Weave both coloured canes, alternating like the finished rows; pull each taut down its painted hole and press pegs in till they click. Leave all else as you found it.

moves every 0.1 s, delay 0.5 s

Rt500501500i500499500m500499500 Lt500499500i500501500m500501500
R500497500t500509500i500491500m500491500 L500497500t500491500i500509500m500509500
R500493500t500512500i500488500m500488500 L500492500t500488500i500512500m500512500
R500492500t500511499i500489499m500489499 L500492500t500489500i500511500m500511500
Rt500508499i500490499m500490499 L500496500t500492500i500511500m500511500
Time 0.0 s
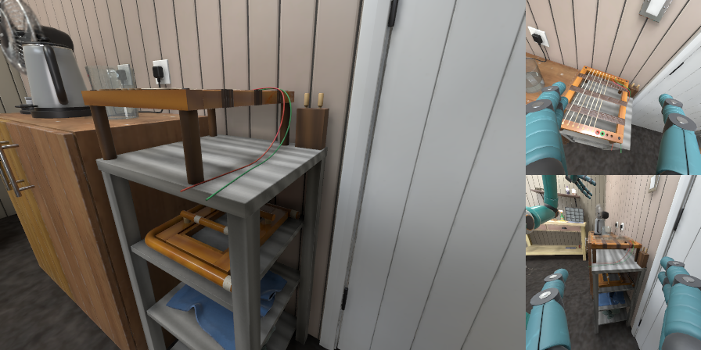C520 R577476274429507571569487571126t500425646i512574647m488574647e605528186 L449423345542550576591478463126t500575645i512426647m488426647e381456302 E528520

Rt500506500i500489500m500489500 Lt500494500i500511500m500511500
Rt500506500i500488500m500488500 Lt500494500i500511500m500511500
Rt500506500i500488500m500488500 Lt500494500i500511500m500511500
Rt500507500i500488500m500488500 Lt500493500i500511500m500511500
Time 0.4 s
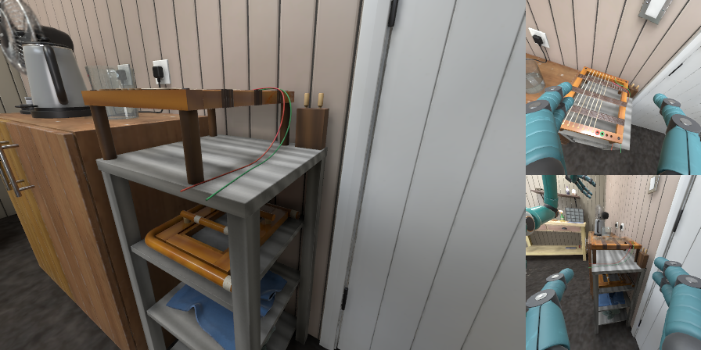C520 R577473274429507571569487571108t500437646i512562647m488562647e607527186 L449421345542550576591478463109t500564646i512438647m488438647e382454302 E528520

Rt500508500i500488500m500488500 Lt500492500i500511500m500511500
Rt500509500i500488500m500488500 Lt500492500i500511500m500511500
R500499500t500509500i500488500m500488500 L500499500t500491500i500512500m500512500
R500495500t500509500i500488500m500488500e503492495 L500495499t500491500i500512500m500512500e501496501
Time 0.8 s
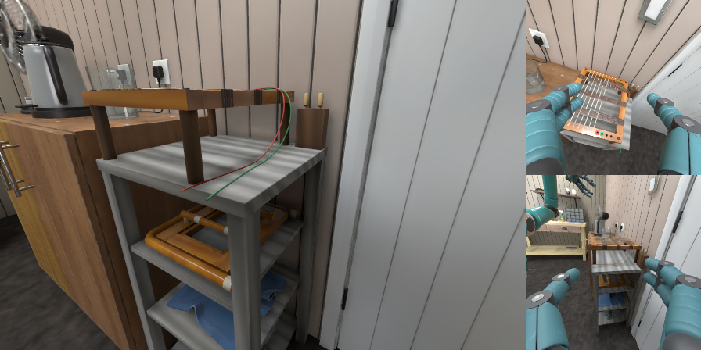C520 R577473274429507571569487571086t500445646i512548647m488548647e607527186 L449421345542550576591478463088t500556646i512451647m488451647e382454302 E528520

R500488500t500509500i500488500m500488500e505482491 L500488499t500491500i500512500m500512500e501490502
R500481499t500511500i500488500m500488500e505474491 L500481499t500489500i500513500m500513500e501483501
R499475499501500500500t500512500i500489500m500489500e505471493 L500476499501500500500t500488500i500513500m500513500e501478499
R500472500t500512500i500495500m500495500e507469495 L499472499t500487500i500506500m500506500e500475498
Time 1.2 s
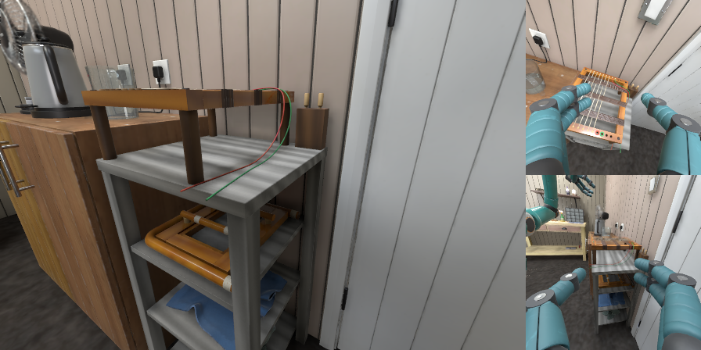C520 R577473274429507571569487571059t500456646i512532647m488532647e607527186 L449420345542550576591478463062t500545646i512466647m488466647e382454302 E528520

R500476500t500512500i500496500m500496500e504473496 L499475499t500487499i500505499m500505499e500477498
R500478500t500513500e502475497 L500478499t500489499i500502499m500502499e499478497
R500480500t500503499i500495499m500495499e499477497 L500481500t500496498i500506498m500506498e498481496
R500478499500500499500t500509496i500491497m500491497e500476497 L500479500500500499500t500492496i500510497m500510497e497479496
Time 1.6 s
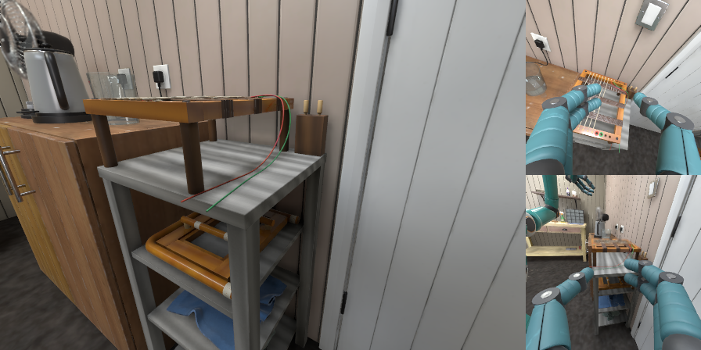C520 R577470273430507571570486570036t500467646i512520647m488520647e609522182 L450418345543549576590479462037t500534646i512479647m488479647e383452304 E528520

R500478499t500503500i500499500m500499500e499475496 L500478499t500497501i500500501m500500501e497478495
R500478500501500500500t500506499i500498499m500498499e499474496 L500477499t500499502e497476494
R500479500t500509497i500495498m500495498e497476496 L500479499t500500502e496478494
R500480500t500499501i500503501m500503501e497475496 L500480500e496477493
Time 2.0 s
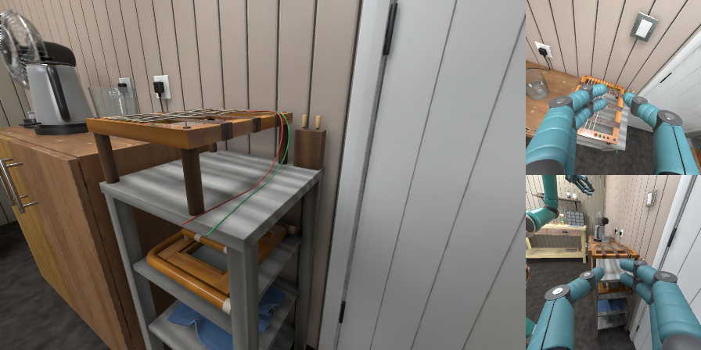C520 R576469273430506571570486570018t500480646i512516647m488516647e610520180 L448417344543549576590479463019t500521645i512484646m488484646e381452301 E528520

R500480500e497475496 L500481500e495477492
R500483500499500500500e496476495 L501483501e494478491
R500489501e492479493 L501489503e494481491
R501498502498500501500e493487493 L502498504499500501500
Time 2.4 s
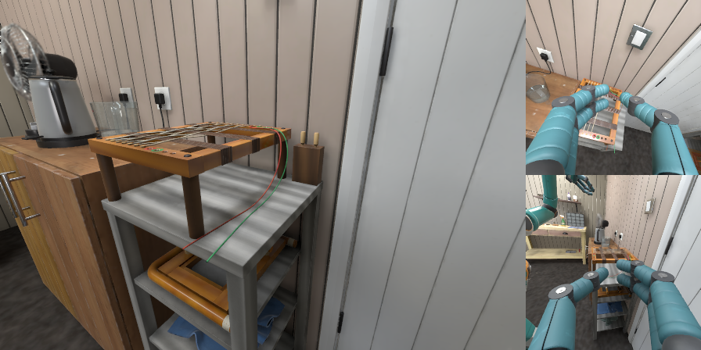C520 R573468274429506570569485571007t500487643i512511645m488511645e608518180 L444416342542548577591478464016t500518646i512485647m488485647e377450297 E528520

R501503501 L502503504
R501504501
R500498500
L499497498
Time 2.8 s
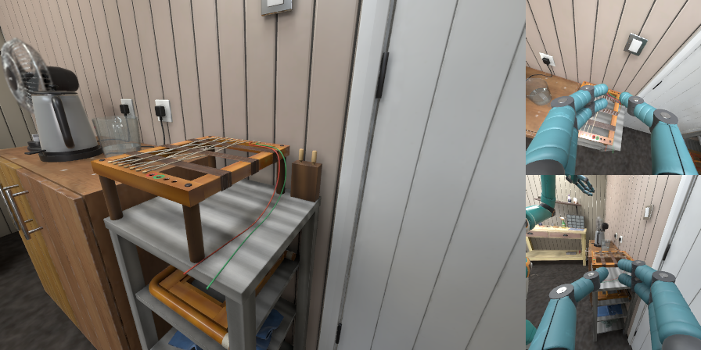C521 R577475270429506570569485571014t500484645i512515646m488515646e609522175 L449422341543548576590478464016t500517645i512484647m488484647e379454292 E528520

hold
E490506
E469519
E445533
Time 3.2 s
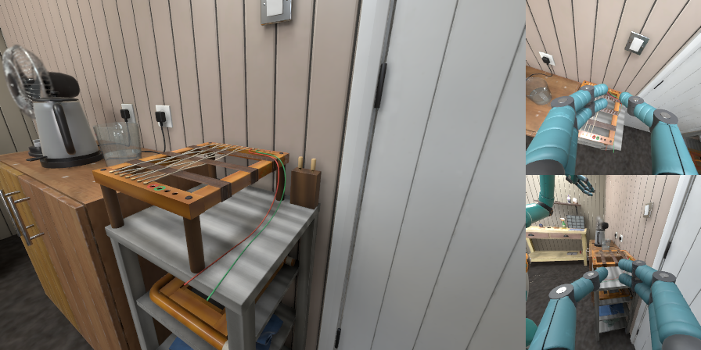C520 R577480271429507570569488571014t500484645i512515646m488515646e607525174 L449428342542550576591478464016t500517645i512484647m488484647e377458291 E528520

E436539
E448532
hold
hold
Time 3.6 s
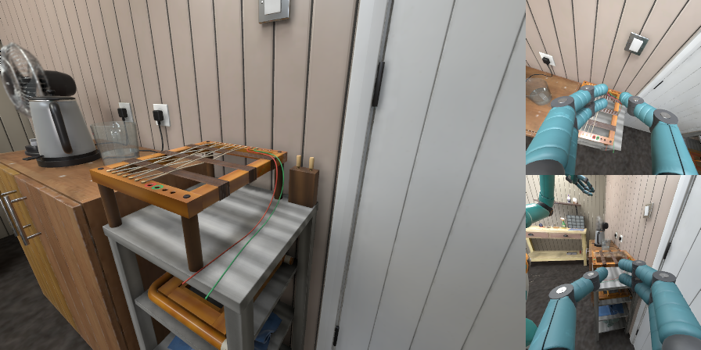C521 R574478272429507570569487571014t500484645i512515646m488515646e605523175 L446426342542549576591478464016t500517645i512484647m488484647e375456291 E524522

hold
hold
hold
hold
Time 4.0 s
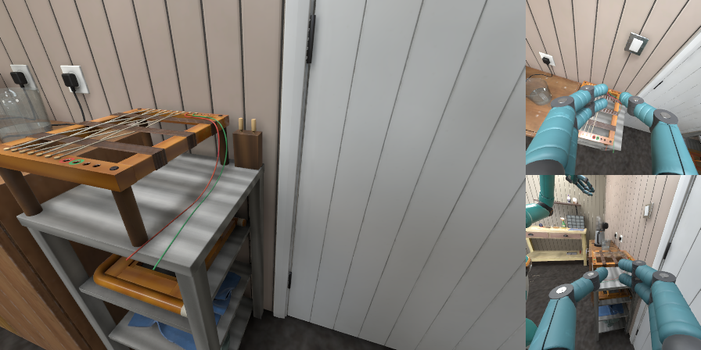C528 R563480289415507552551487585014t500484645i512515646m488515646e615525201 L422428328524549584597478486016t500517645i512484647m488484647e364458263 E513529

hold
B501502501
B504507503
B508513506
B512519508
B516525511
B518529513
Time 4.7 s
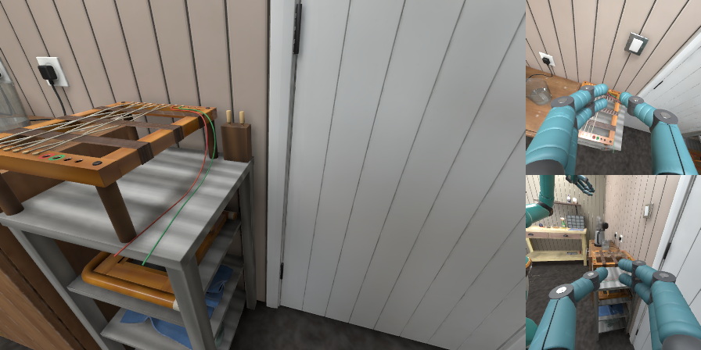C530 R560479292413507548547487587014t500484645i512515646m488515646e616524207 L417427325520549585597478490016t500517645i512484647m488484647e363457256 E512530

B520533514
B521535515
B522536516
B522536516
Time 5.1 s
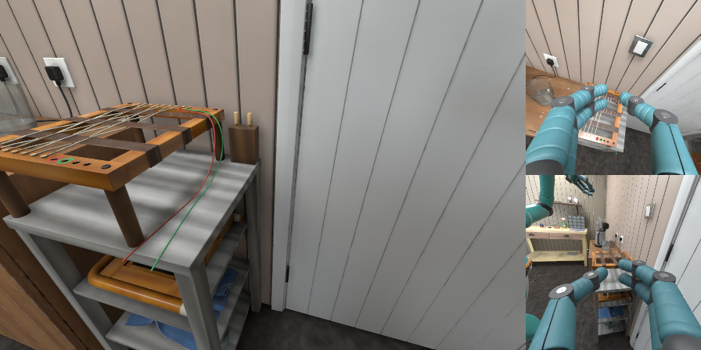C529 R559480293412507547546487588014t500484645i512515646m488515646e614525210 L416427324519549585597479491016t500517645i512484647m488484647e360458256 E512530

B521534515
B520531514
B518528513
B515524511
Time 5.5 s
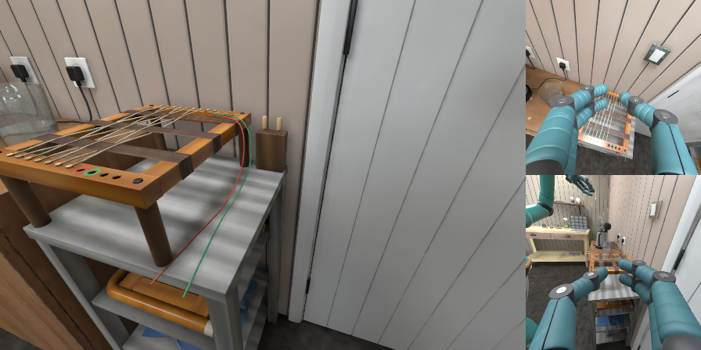C531 R554477297411507545544487589014t500484645i512515646m488515646e613522214 L410425325517549585597478493016t500517645i512484647m488484647e358455255 E512530

B511519508
B508513505
B504506503
hold
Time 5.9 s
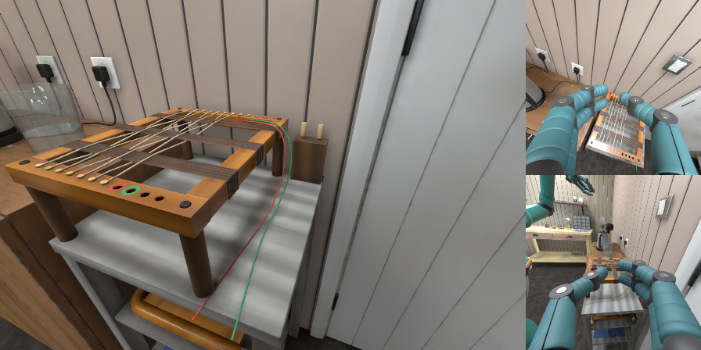C530 R557476293413507548547487587014t500484645i512515646m488515646e612521210 L414424326520549585597478490016t500517645i512484647m488484647e359454258 E512530

hold
hold
hold
hold
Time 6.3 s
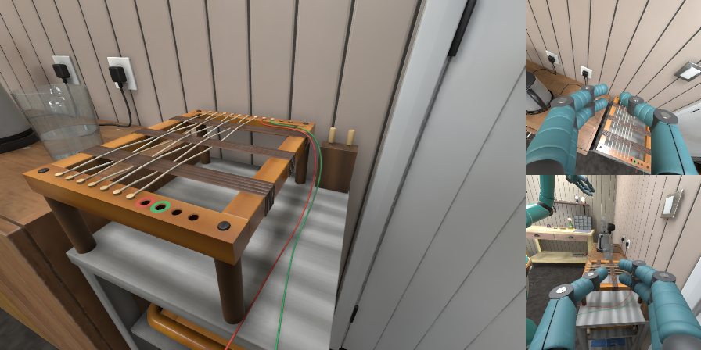C530 R560475291412507547546487588014t500484645i512515646m488515646e618520207 L417423323519549585597478491016t500517645i512484647m488484647e364453254 E512530

hold
hold
hold
Le501504505
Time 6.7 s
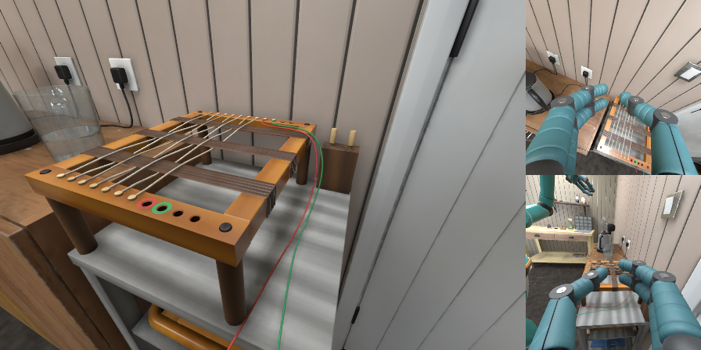C530 R561475290412507547546487588014t500484645i512515646m488515646e618520206 L419423322519549585597478491016t500517645i512484647m488484647e365453254 E512530

Le503507511
Le504507513
L501500500e505506514
L501500500e505507514
Le508507517
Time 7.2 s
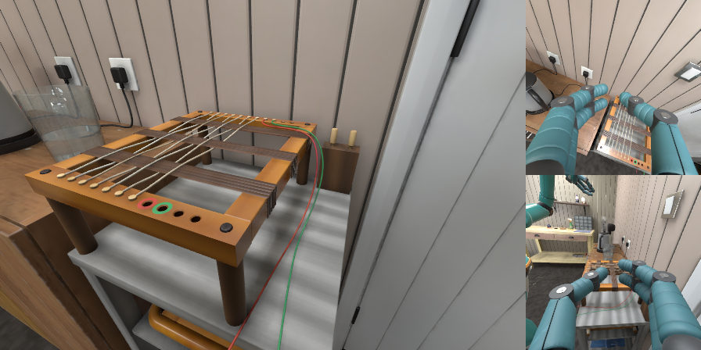C530 R561475291412507547546487588014t500484645i512515646m488515646e618520206 L418423322519549585597478491016t500517645i512484647m488484647e365454254 E512530

Le508507517
R499503501499501499500 L503501499499501500500
R496515505495502499500 L509508499497502500500
R491528510491504497500 L518513498494504500500
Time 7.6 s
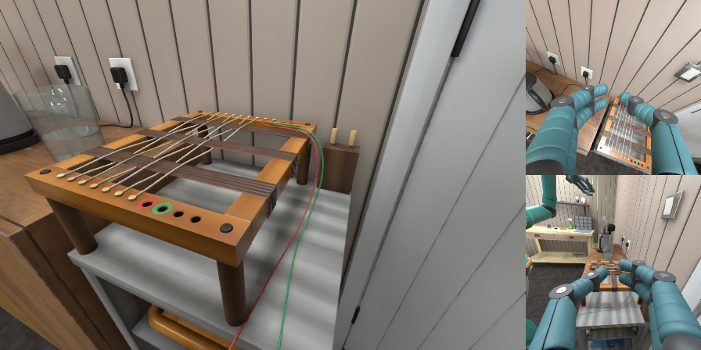C530 R561476290412507547546487588014t500484645i512515646m488515646e618520206 L419423322519549585597478491016t500517645i512484647m488484647e367457260 E512530

R486544515485507495500 L528521496490506500500
R482557518481510494500 L536527495488508500500
R479564519478512493500 L542531494486509500500
R478563517478514493500e500500507 L543532494485510500500e504486503
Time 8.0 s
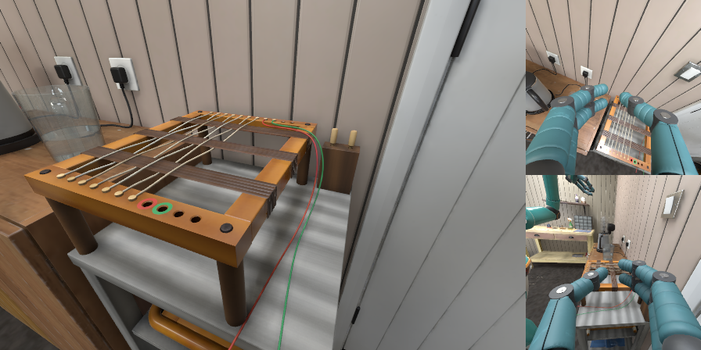C530 R561478291413509549548489587014t500484645i512515646m488515646e618520205 L420424322520551584597478490016t500517645i512484647m488484647e369458265 E512530

R477560515480516493500e493507512 L544533494485510500500e506486506
R476554513482518494500e486514515 L544533495486510499500e511493516
R477545512484519494500e479519518 L543532494486510499500
R478539510486520495500e471525518 L544534494485511499500
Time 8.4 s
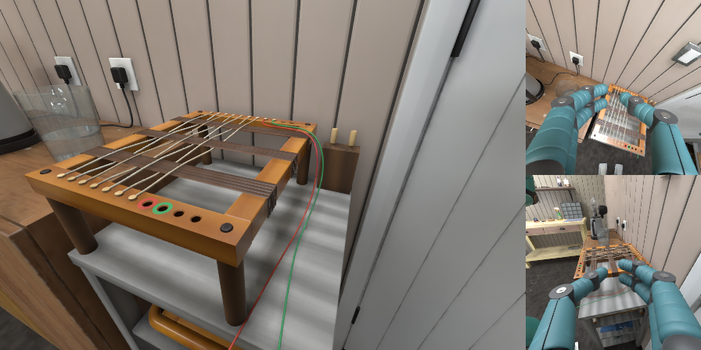C530 R554501299421530554558507581014t500484645i512515646m488515646e620518204 L435436320528564571596476484016t500517645i512484647m488484647e369453264 E512530

R480530509489522496500 L544533495485510499500
R481522507492523498500 L543534495485510499500
R481512506495524499500 L542533494486510498500
R482505505497525501500 L542533494486510498500
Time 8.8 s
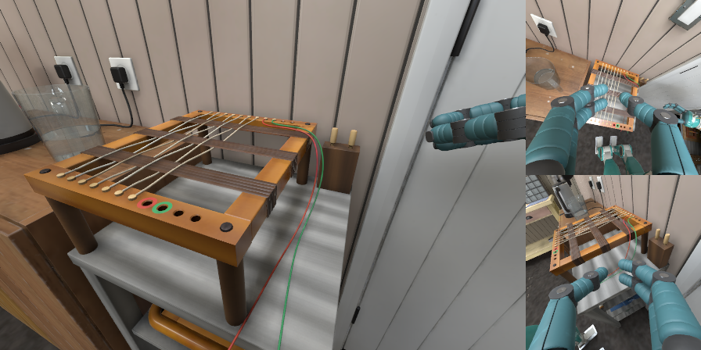C530 R545523304437549560575520563014t500484645i512515646m488515646e614524210 L451448317536576554593472478016t500517645i512484647m488484647e374450271 E512530

R483496503500527503500 L543534495486510499500
R486493503502526504500 L544534495486510499500
R488497504503522504500e458513500 L543534495486509498500
R488507507504516504500e470509496 L542533495486509498500
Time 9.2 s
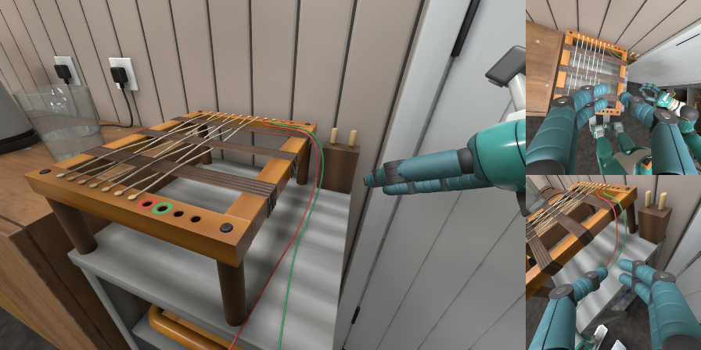C530 R537535308460561568591524533014t500484645i512515646m488515646e597536215 L470463315543585530589465471016t500517645i512484647m488484647e386458286 E512530

R489522511503510502500e481506492 L540532495487509498500
R491532515501504501500e490504492 L534528495489508499500
R492534518e495501496 L524519497492505499500
R493530516e497500499 L514511498496503499500
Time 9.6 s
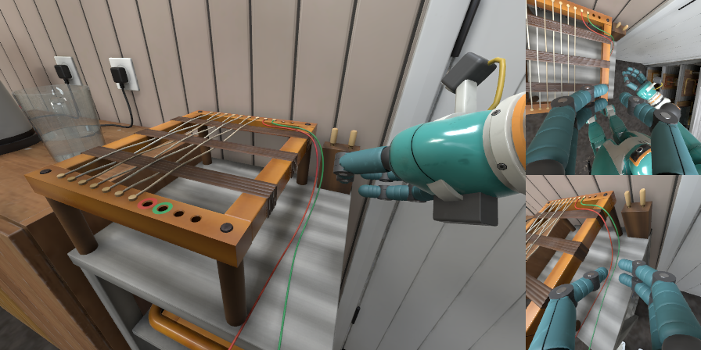C530 R530534309484560579596529497014t500484645i512515646m488515646e576544217 L488478312547588505584457466016t500517645i512484647m488484647e401468297 E512530

R496519512e498500501 L505504499
R498510507e499500502
R500504503e500500502
R500501501e500500501
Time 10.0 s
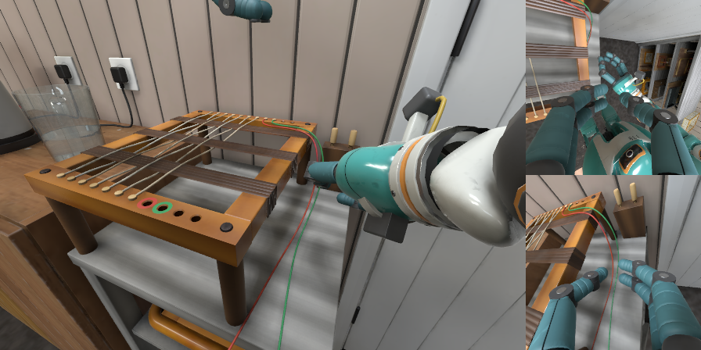C530 R526544315493557582594532486014t500484645i512515646m488515646e570546215 L504490310548586483579449465016t500517645i512484647m488484647e414477302 E512530

hold
hold
R499501502 L500500500499500500500
R498503504501501500500
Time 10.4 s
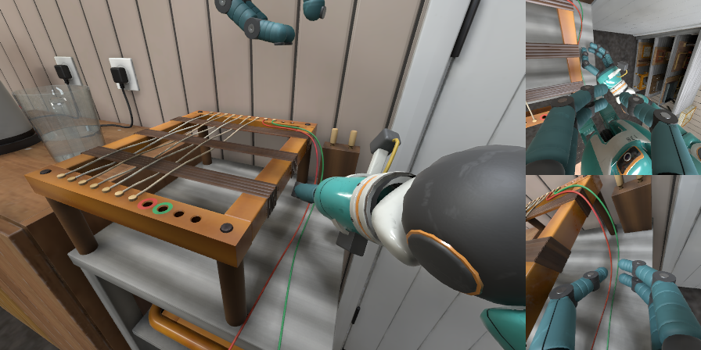C530 R524552319492557582594532487014t500484645i512515646m488515646e569546215 L507493309548585480578448465016t500517645i512484647m488484647e415478302 E512530

R497505506 L500500500500500500500
R497506508500500499500
R497507510
R498507511
R499507511
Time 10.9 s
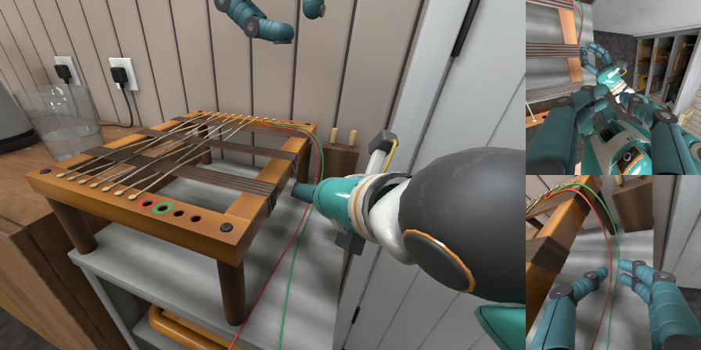C530 R524552320493557582594532487014t500484645i512515646m488515646e569546216 L506492309548585480578448465016t500517645i512484647m488484647e415478302 E512530

R499507510e501498507
R499505507e502498505
R500503505
hold
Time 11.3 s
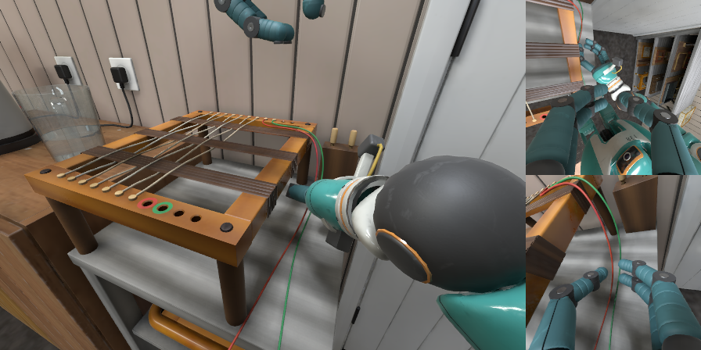C530 R522555324493556582594531486014t500484645i512515646m488515646e567546218 L506492309548585480578448465016t500517645i512484647m488484647e415478302 E512530

hold
hold
Rt500505500i500495500m500495500
hold
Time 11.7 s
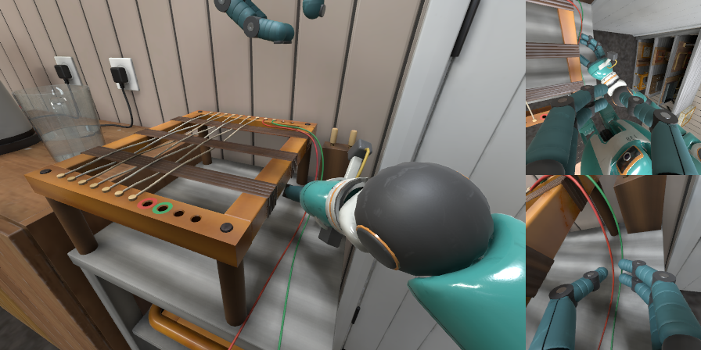C530 R522557328493556582594531486014t500484645i512515646m488515646e567545220 L506492309548585480578448465016t500517645i512484647m488484647e415478302 E512530

Rt500505500i500495500m500495500
Rt500505500i500495500m500495500
Rt500505500i500495500m500495500
Rt500505500i500495500m500495500
Rt500505500i500495500m500495500
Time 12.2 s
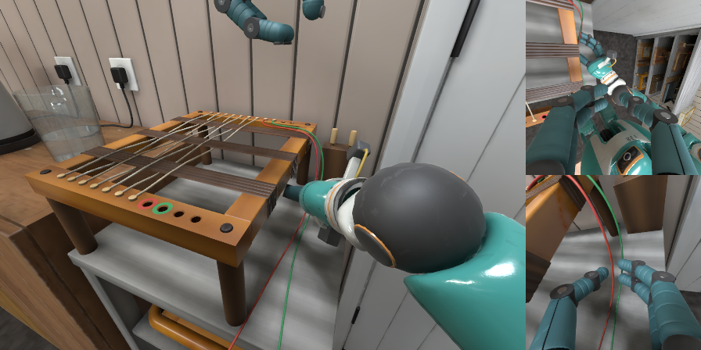C530 R522558328493556582594531486007t500488645i512511647m488511647e567545220 L506492309548585480578448465016t500517645i512484647m488484647e415478302 E512530

Rt500505500i500495500m500495500
R500500500501499499500t500505500i500494500m500494500
R500500500501498498500t500504498i500496498m500496498
R500499500501495495500t500505498i500495498m500495498
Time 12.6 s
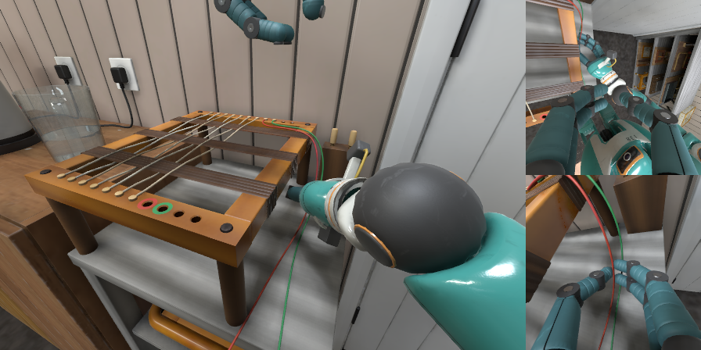C530 R522558328493556582594531486000t500493645i512506647m488506647e567545220 L506492309548585480578448465016t500517645i512484647m488484647e415478302 E512530

R500498500501491490500t500506498i500495498m500495498
R500497499502486485500t500505498
R500497500503482481500e529489515
R500497500503481479500
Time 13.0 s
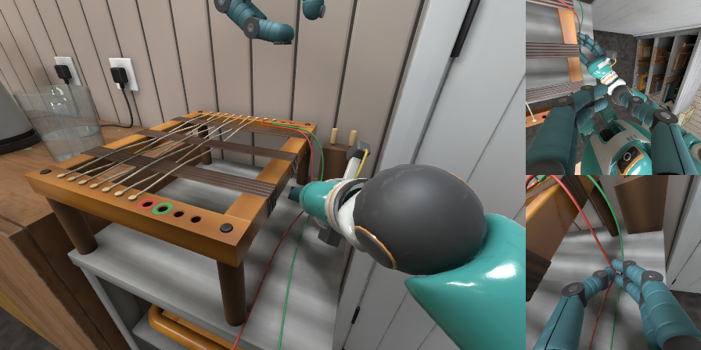C530 R522558328493556583595530488000t500495646i512503648m488503648e568545220 L506492309548585480578448465016t500517645i512484647m488484647e415478302 E512530

R501496500503480479500
R501493499502481482500e530481518
R502489499500483488500e530479519
R505482500495487497500
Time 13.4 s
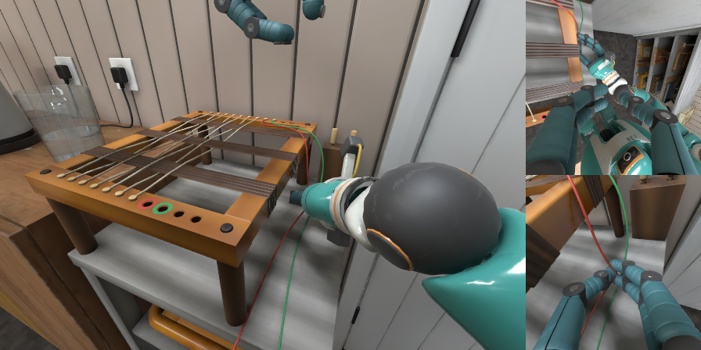C530 R522556328489555583599510507000t500497646i512502647m488503647e576542224 L506492309548585480578448465016t500517645i512484647m488484647e415478302 E512530

R507474500489490507500
R509467500484492514500
R510464500481494517500
R509463500480495518500e520471520
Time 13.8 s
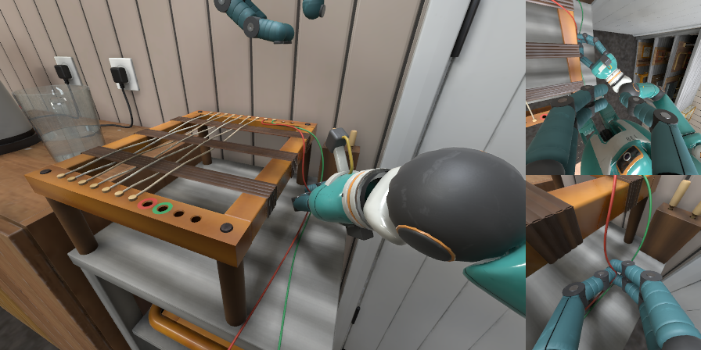C530 R523553327481557580593484533000t500497646i512502647m488502647e589535232 L506492309548585480578448465016t500517645i512484647m488484647e415478302 E512530

R509463500479496518500e516471520
R509464502478496516500
R509464504477496515500
R507465507476496514500
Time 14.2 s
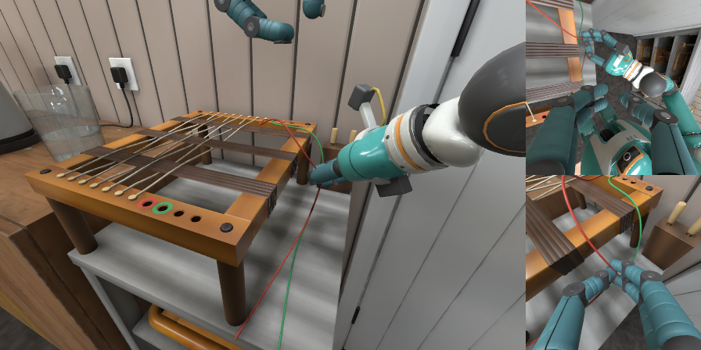C530 R526540327462567564589507545000t500497646i512502647m488502647e599524240 L506492309548585480578448465016t500517645i512484647m488484647e415478302 E512530

R506466511476496513500
R501468514476496511500
R495474514477497509500
R492480512481497507500
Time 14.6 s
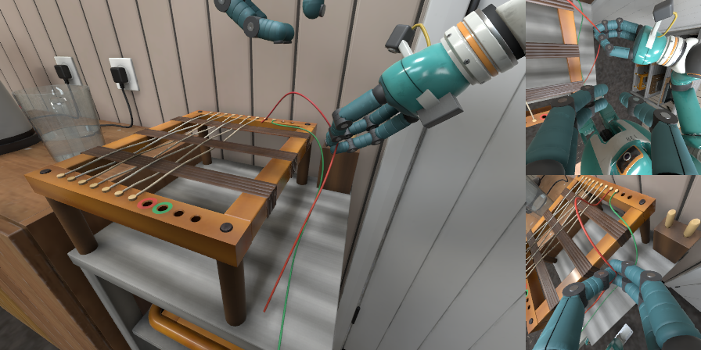C530 R530523328440572536579546540000t500497646i512502647m488502647e604512249 L506492309548585480578448465016t500517645i512484647m488484647e415478302 E512530

R491488509487498505500
R493494506493499502500
R497498503496500501500
R499499501
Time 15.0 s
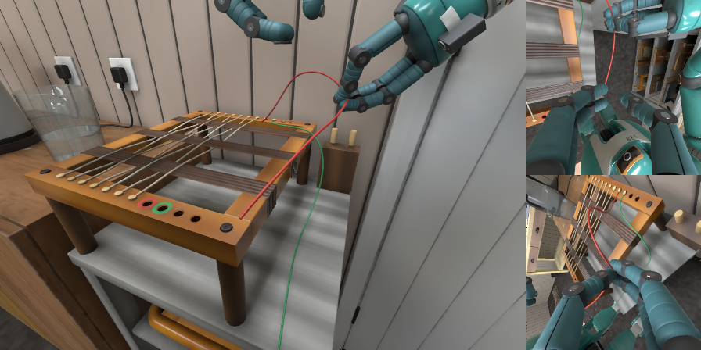C530 R529511332429569511569567526000t500497646i512502647m488502647e597501263 L506492309548585480578448465016t500517645i512484647m488484647e415478302 E512530

hold
hold
hold
hold
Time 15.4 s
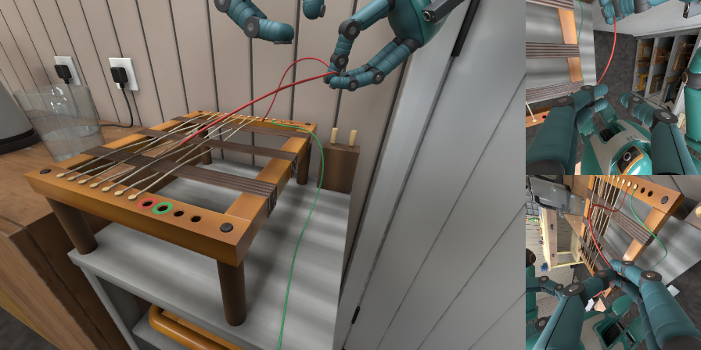C530 R527507335425566500565574518000t500497646i512502647m488502647e592496268 L506492309548585480578448465016t500517645i512484647m488484647e415478302 E512530

hold
hold
hold
hold
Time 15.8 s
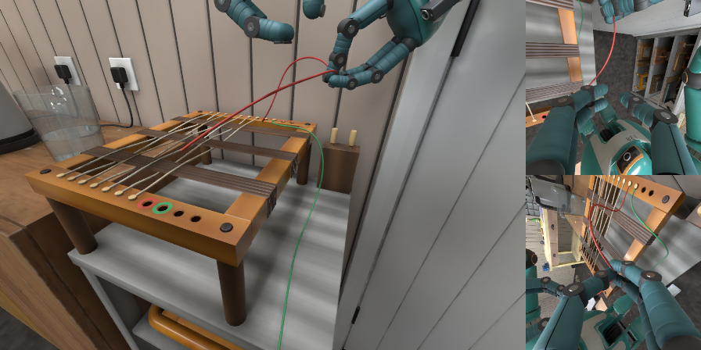C530 R526507335425566500565574518000t500497646i512502647m488502647e592496268 L506492309548585480578448465016t500517645i512484647m488484647e415478302 E512530

hold
hold
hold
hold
